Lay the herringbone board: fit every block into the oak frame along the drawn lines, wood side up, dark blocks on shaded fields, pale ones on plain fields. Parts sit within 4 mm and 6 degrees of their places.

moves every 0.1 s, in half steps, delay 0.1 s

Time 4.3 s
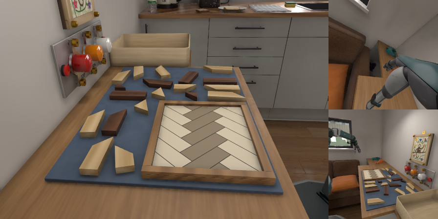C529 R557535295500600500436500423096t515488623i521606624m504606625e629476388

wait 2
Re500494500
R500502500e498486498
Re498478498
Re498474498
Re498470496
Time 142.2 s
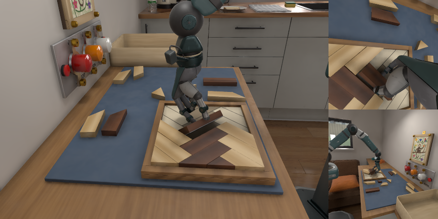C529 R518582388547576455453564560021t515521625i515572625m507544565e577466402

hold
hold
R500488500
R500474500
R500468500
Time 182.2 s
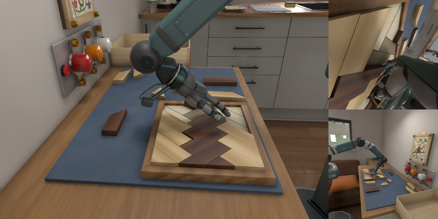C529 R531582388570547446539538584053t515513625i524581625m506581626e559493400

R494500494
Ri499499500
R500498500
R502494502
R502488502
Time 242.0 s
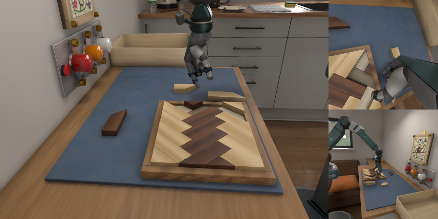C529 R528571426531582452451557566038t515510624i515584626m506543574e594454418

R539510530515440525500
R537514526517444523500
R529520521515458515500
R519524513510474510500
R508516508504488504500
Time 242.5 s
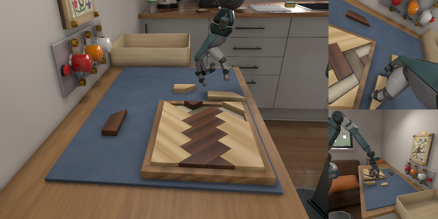C529 R536576433531592477418538543038t515510624i515584626m506543574e600450419

hold
R500500500500500500500
R500500500
hold
hold
R503488486500502504500
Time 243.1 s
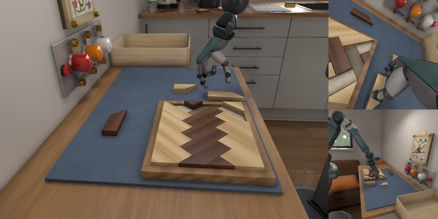C529 R537577433531593478418538542038t515510624i515584626m506543574e600450419

R509478466498506506500
R517482425495514512500
R524498395489518518500
R524520395489516518500
R518536413489512514500
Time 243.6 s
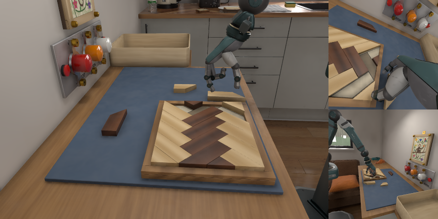C529 R541576414516594470418530549038t515510624i515584626m506543574e608446411

R510544450492506508500
R501540478
R496524488
R494508490500498500500
R496500492
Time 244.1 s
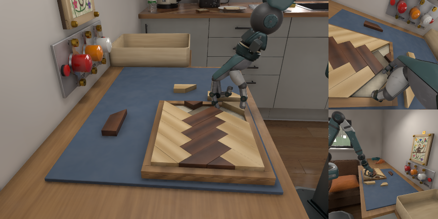C529 R541583407513593466418529550038t515510624i515584626m506543574e601449410

R496500494
hold
R500498500
R502492502
R502488502
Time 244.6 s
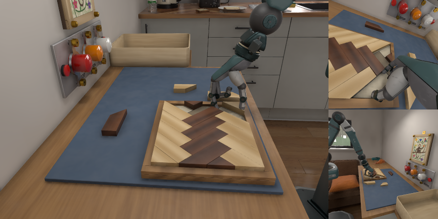C529 R541582406512593466418529550038t515510624i515584626m506543574e602449409

R502476502
R500464508502500498500
R494458538506496494500
R485464573509490488500
R478480603511486482500
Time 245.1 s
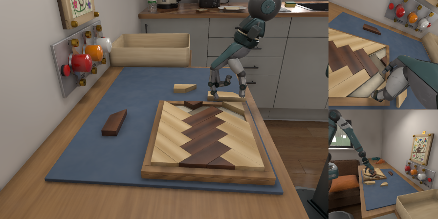C529 R540574414518594470418531548038t515510624i515584626m506543574e608446411

R479496613511484480500
R484514591507486486500
R490524556504492492500
R497518526
hold
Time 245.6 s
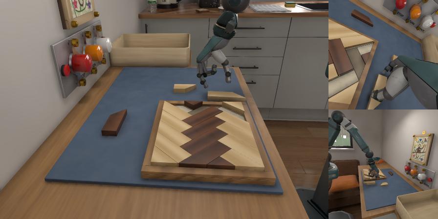C529 R536577433531592478418538542038t515510624i515584626m506543574e600450419

hold
hold
hold
R503488486500502502500
R509478466498506506500
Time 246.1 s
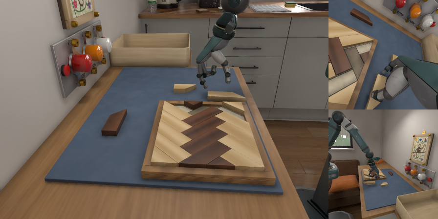C529 R537575431529593477418537543038t515510624i515584626m506543574e601450418

R517484425495512512500
R526500395491516518500
R526520395489516518500
R520536415489512514500
R510544448492506508500
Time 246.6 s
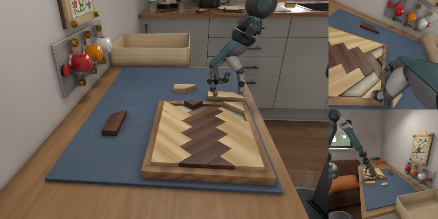C529 R542578410514594468419529550038t515510624i515584626m506543574e607447410

R501540476
R496524490
R494508490500498500500
R494500492
R496500494500498500500
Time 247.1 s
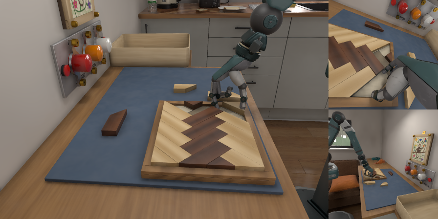C529 R541583406513593466418529549038t515510624i515584626m506543574e601449410

hold
R500498500
R502492502
R502486502
R502476502
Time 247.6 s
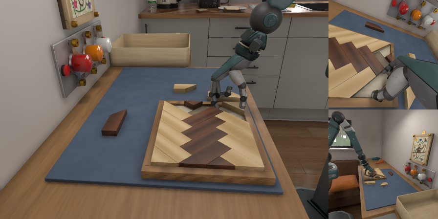C529 R541582406513593467418529549038t515510624i515584626m506543574e603448409

R500464508500500498500
R494460538506496494500
R485464575509492488500
R478478603511488482500
R477496613511484482500
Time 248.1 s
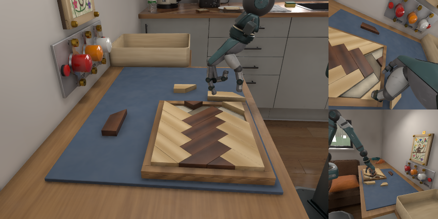C529 R539573420522594473418533547038t515510624i515584626m506543574e607447413

R484514589507486486500
R492524554504492492500
R497518526502496496500
hold
hold
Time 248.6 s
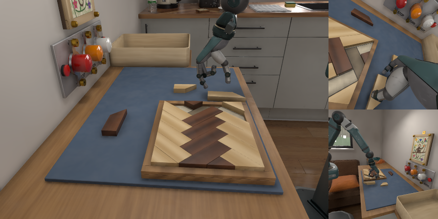C529 R536577433531592478417538542038t515510624i515584626m506543574e600450419

hold
hold
R506506492t500499500i500501500
R511514482500498500500
R513526475500496500500
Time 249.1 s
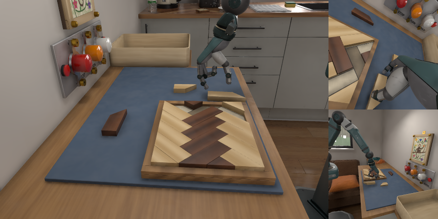C529 R538578432531592478417538541039t515509624i515584626m506543574e600450418

R511534476500494500500
R507536482
R504530492
R502516508500502500500
R501506520500506500500
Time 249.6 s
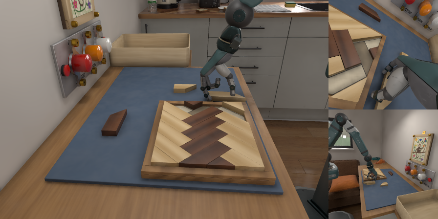C529 R539586429532592479416538540040t515509624i515584626m506543574e595453419

R501500530500508500500
R501500534500510500500
R503500534500510500500
R507498534500508500500
R511498534500508500500
